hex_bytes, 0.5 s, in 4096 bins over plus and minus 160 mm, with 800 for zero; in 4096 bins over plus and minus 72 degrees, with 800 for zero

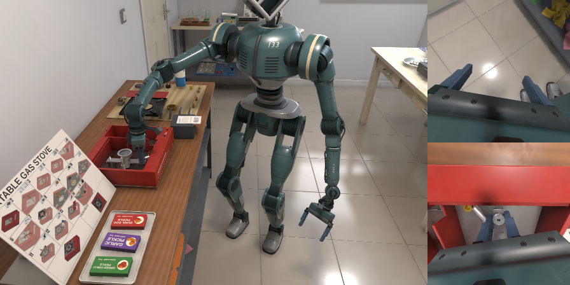R -300 755 1091, -1 100 0, 15 0 -99, 25. L 442 1150 1056, -41 84 -34, -60 2 80, 110. Base. Camera 1618, 0 53 85, 100 1 0

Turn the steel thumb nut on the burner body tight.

7F48008027FE7F7E44FFF800800800800800800000800800800
